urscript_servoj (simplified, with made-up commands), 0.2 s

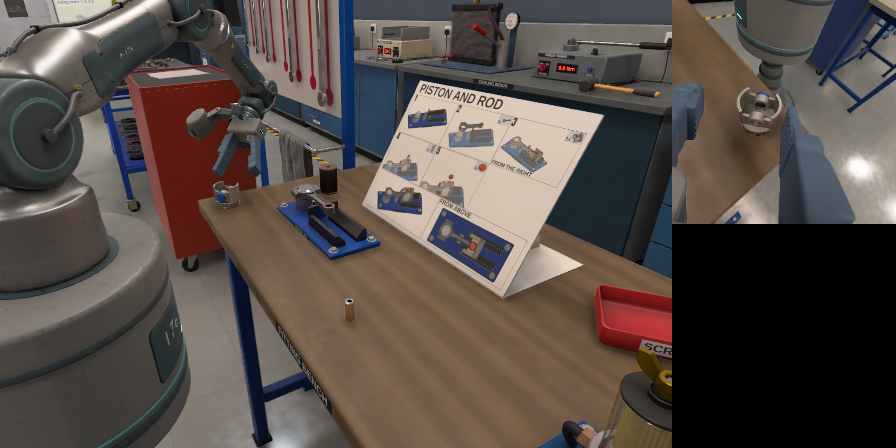R joints -65 67 61 7 106 7, 220 476 73, -44 -68 -58, -84 55 -1, 80. Torso joints 209. Camera 336 -566 417, 13 89 -44, 99 -16 -3
servoj([-1.1390, 1.1620, 1.0714, 0.1155, 1.8458, 0.1269])
rq_move(29)
set_torso([0.209])

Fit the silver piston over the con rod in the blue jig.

servoj([-1.1393, 1.1602, 1.0793, 0.1158, 1.8386, 0.1246])
